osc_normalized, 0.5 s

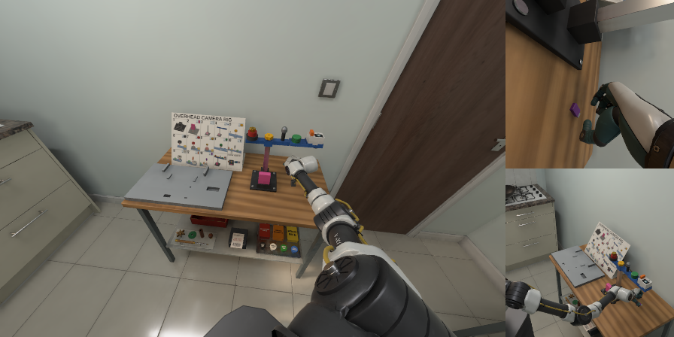R 480 -750 37, 8 -64 -76, 99 12 0, 19, tips 16 24 107, 17 71 107, 6 44 75, -10 40 66, -21 39 60. Base. Head -41 36. Camera 94 -64 645, 56 -53 -63, -66 -75 5

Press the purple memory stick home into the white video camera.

[-0.003, 0.011, -0.190, 0.010, 0.011, 0.021, 0.61, 0.000, 0.000, 0.000, 0.000, 0.000, 0.000, 0.000, 0.000, 0.000, 0.000, 0.000, 0.000, 0.000, 0.000, 0.000, 0.000, 0.000, 0.000, 0.000, 0.000]
